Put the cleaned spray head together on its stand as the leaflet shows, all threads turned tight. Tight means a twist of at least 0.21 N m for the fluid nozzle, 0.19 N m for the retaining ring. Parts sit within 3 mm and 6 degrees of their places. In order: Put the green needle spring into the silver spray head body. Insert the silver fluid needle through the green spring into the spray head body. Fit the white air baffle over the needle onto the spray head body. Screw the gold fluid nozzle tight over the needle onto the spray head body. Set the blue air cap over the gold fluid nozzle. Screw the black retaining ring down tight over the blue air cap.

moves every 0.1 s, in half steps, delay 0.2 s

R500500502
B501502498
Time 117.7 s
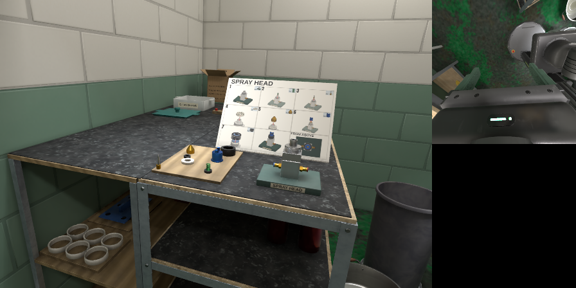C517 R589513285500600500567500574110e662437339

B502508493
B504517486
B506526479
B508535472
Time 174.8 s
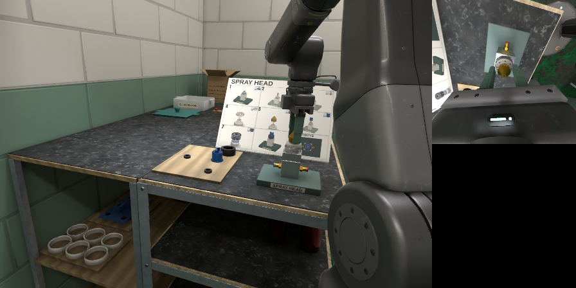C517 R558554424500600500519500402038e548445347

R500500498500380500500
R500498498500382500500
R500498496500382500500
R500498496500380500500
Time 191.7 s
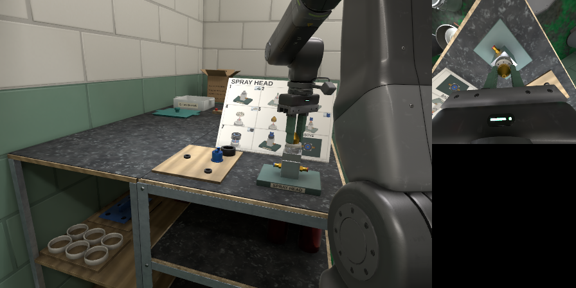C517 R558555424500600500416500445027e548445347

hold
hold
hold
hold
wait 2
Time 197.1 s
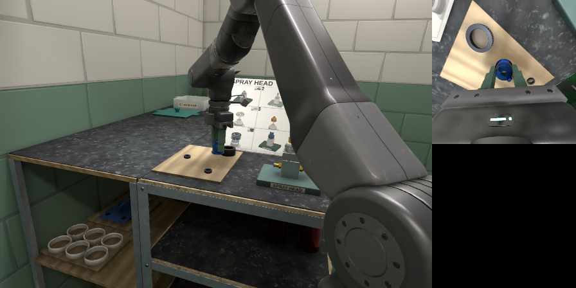C517 R507568456500600500545500411035e523466373

R586426446500430500500
R593436441500424500500
R595442439500422498500
R593442439500422498500
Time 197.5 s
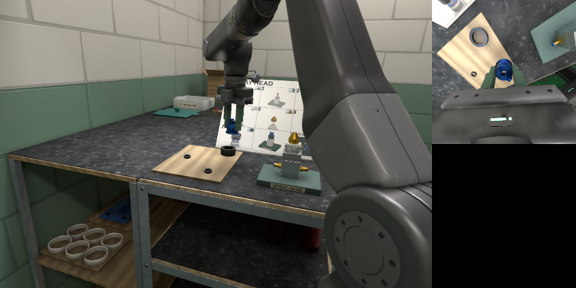C517 R521550447500600501579501438035e534453360

R585452444498428498500
R578466451498434498500
R570482456500442498500
R565490458500446500500
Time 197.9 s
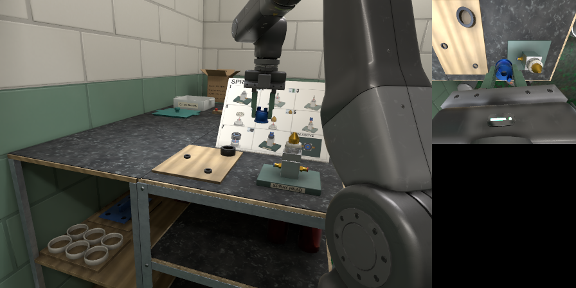C517 R542539433500600500600500494035e543446347

R559496461500450500500
R551502467500456498500
R536510477500470498500
R519518486500484500500
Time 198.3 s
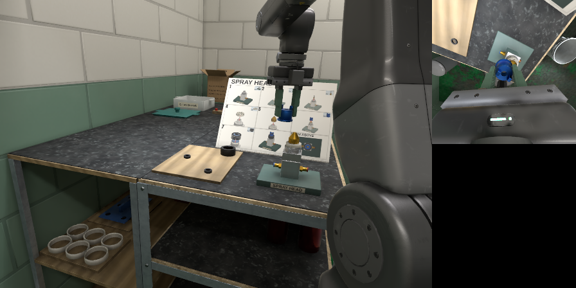C517 R554538426499600500596500527035e548443340

R507522493500492500500
R504522496
R502512498
R500504498
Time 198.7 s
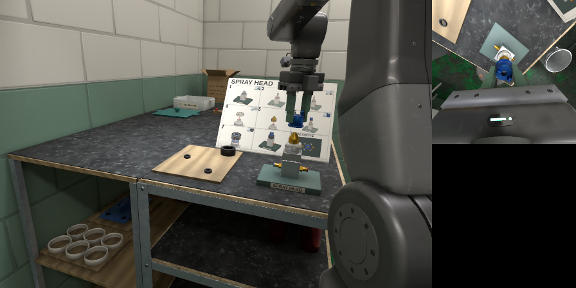C517 R558542424500600500592500538035e549443341

hold
hold
hold
R500500498500502500500
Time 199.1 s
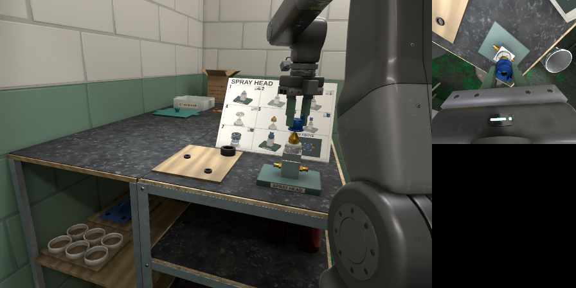C517 R558543424500600500592500538035e548443341

R500504500
R500508500500502500500
R500508498
R500508496
R500510496
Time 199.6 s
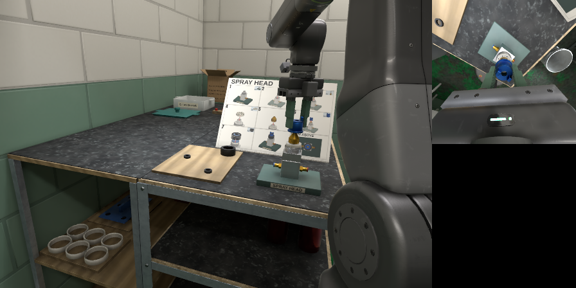C517 R558545424500600500593500537035e548443342

R500510498
R500510500
R500510498
R500510498
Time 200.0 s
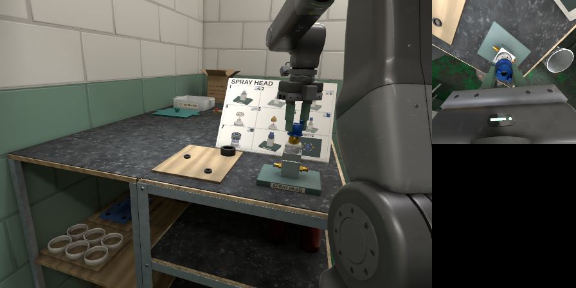C517 R558547424500600500593500537035e548444343

R500508498
R500510498
R500510498
R500510498
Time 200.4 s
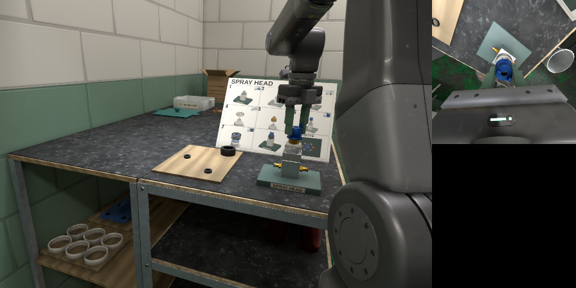C517 R558550424500600500593500537035e548444344

R500508498
R500508496
hold
R500502498
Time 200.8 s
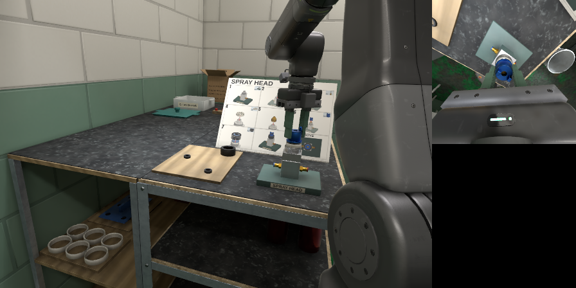C517 R558552424500600500593500537035e548445346

hold
hold
R500498498500500500515
hold
hold
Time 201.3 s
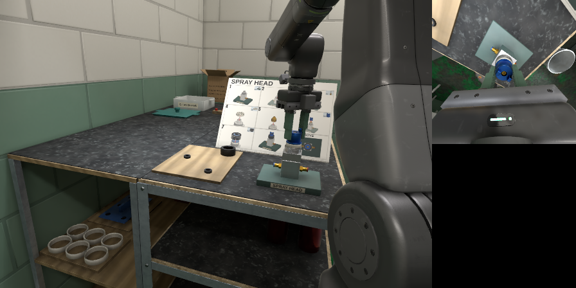C517 R558552424500600500593500537035e548445346

hold
hold
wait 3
R500478498
R498456500500498500524
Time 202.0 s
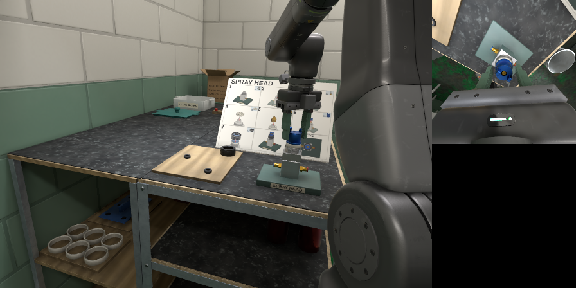C517 R558552424500600500593500537050e548445346

R489438509500490500500
R476436526500480500500
R454460552500462500500
R434492574500446500500
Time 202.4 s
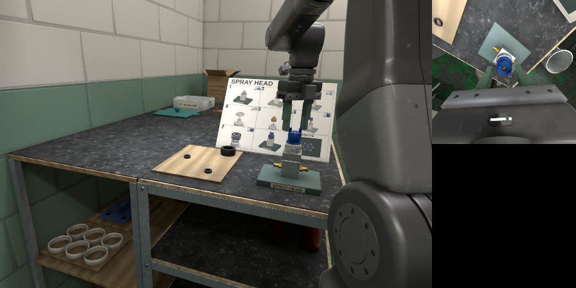C517 R556542426500600500591500542052e548444343

R425520583500438500500
R429534581500440500500
R433546578502442500500
R433552576502442500500
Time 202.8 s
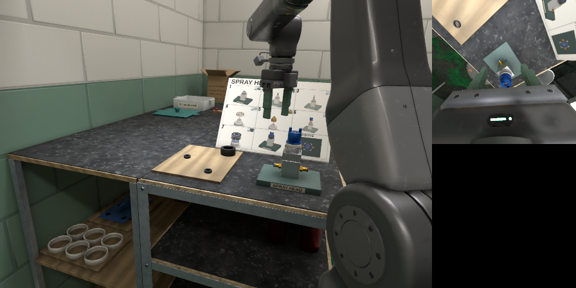C517 R543542442500600499568500573074e541451358

R434552574502444502500
R434552574500444502500
R436552572500446500500
R442550567502450500500
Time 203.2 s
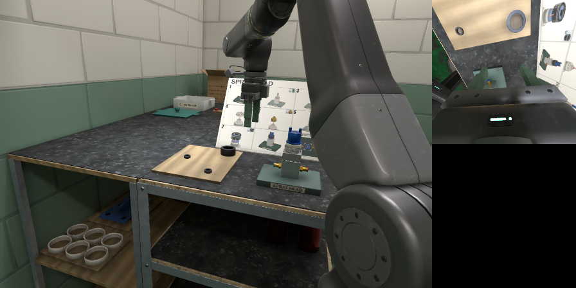C517 R528553459500600500532500595074e533464374

R454544552502460502500
R469540535502472502500
R484536520502486500500
R495532509502494500500
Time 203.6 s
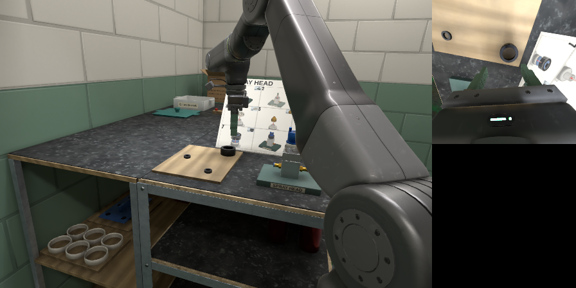C517 R517563472500600499498501600074e527477385

R500518500
hold
hold
hold
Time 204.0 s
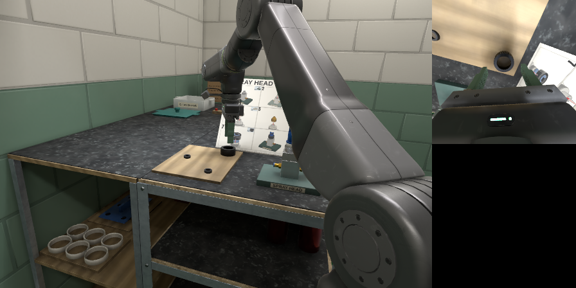C517 R515569474500600500493500600074e526479387

R500514500
R500528498
R500538498
R500540498
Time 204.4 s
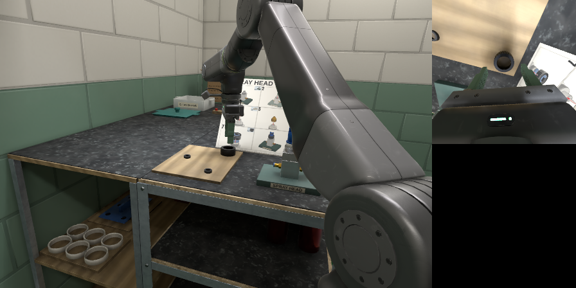C517 R515571474500600500493500600074e525480387

R502536498
R502526498
R500512498
hold
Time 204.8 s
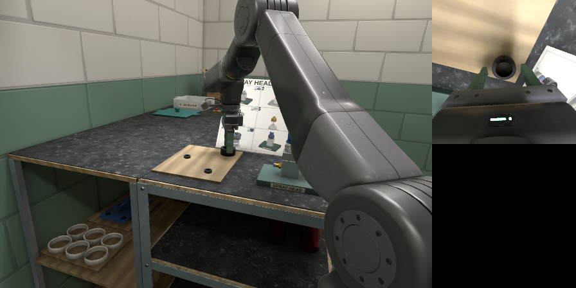C517 R515579474500600500493500600074e525483389

hold
R502498498500500500470
hold
hold
hold
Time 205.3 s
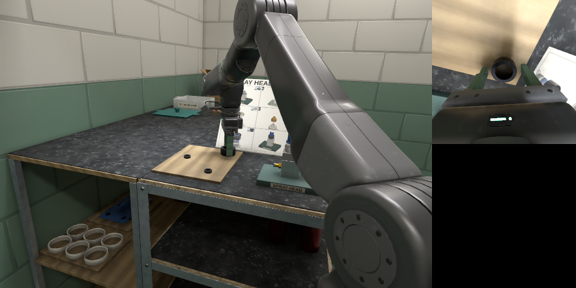C517 R515580474500600500493500600066e525483390

hold
hold
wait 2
R500478498
R502454498
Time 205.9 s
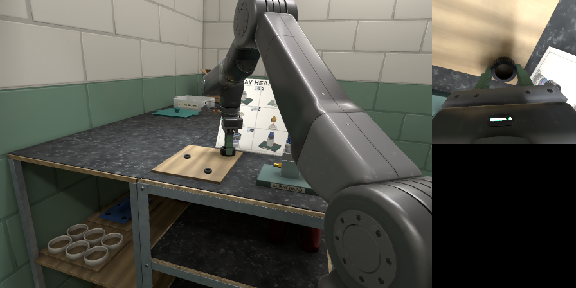C517 R515580474500600500493500600052e525483390

R505426493500496500500
R511410487500490500500
R527406467500476500500
R544412448500462500500
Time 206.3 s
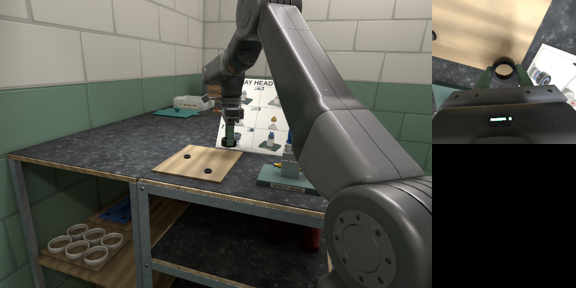C517 R516567473500600500490500600052e526477385

R558424433500450500500
R565436424498442500500
R567442422498438500500
R567442422500438500500
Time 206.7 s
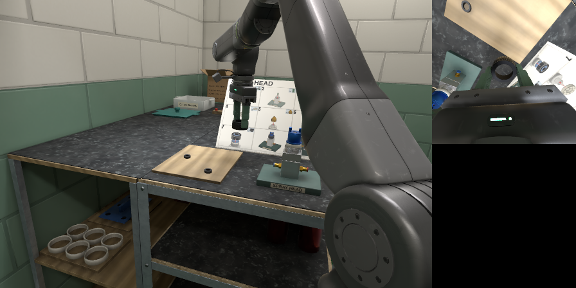C517 R527550460500600500456500590052e534462372

R565444422500438498500
R565448424500440498500
R558460431498446500500
R555472437498450500500
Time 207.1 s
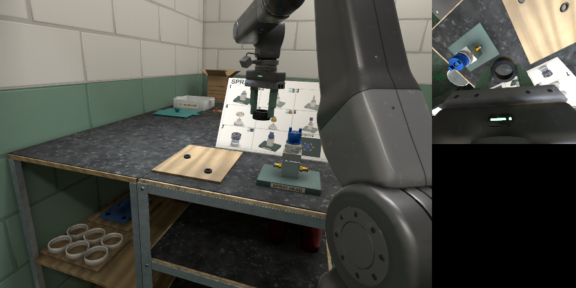C517 R541539443500600501421500561052e542450355

R549484441500454498500
R547492444500456500500
R542498450500462500500
R534504459500468500500
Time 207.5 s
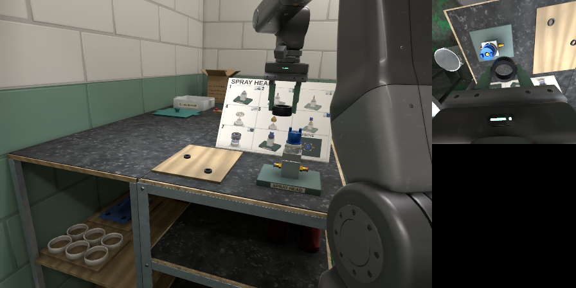C517 R552535430500600500405500530052e547444344

R524512472500478498500
R513518483500488498500
R503520492
R502518496500498500500
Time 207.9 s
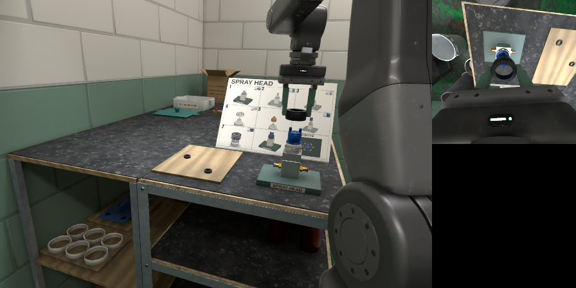C517 R557538424500600500401500514052e549442339

R500512498
hold
hold
hold
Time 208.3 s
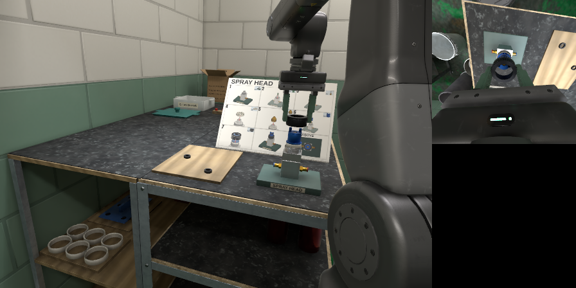C517 R558540424500600500401500513052e549443340

hold
R500502498
R502506498
R502508498
R500510498
R500510496
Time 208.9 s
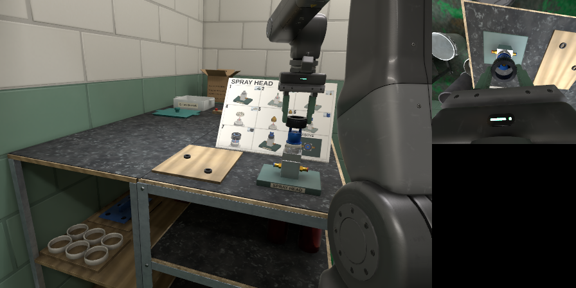C517 R558542424500600500401500513052e549443341

R500510498
R500508498
R500508498
R500508498
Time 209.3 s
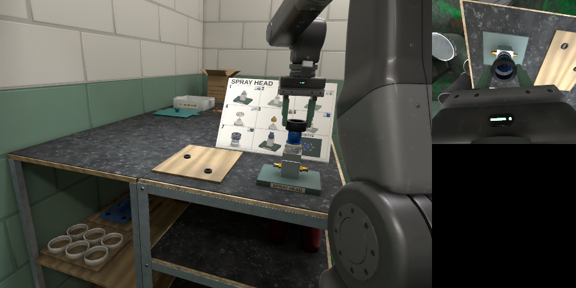C517 R558544424500600500401500513052e548443342

R500510498
R500510498
R500510498
R500508498
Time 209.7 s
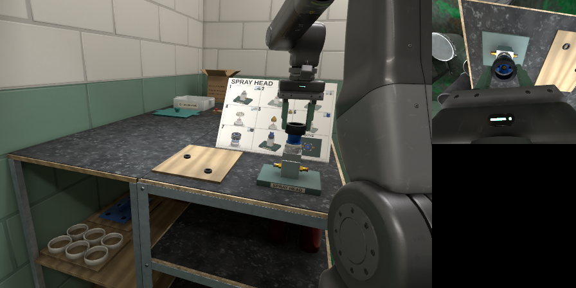C517 R558547424500600500401500513052e548444343

R500508498
R500510498
R500510498
R500510498
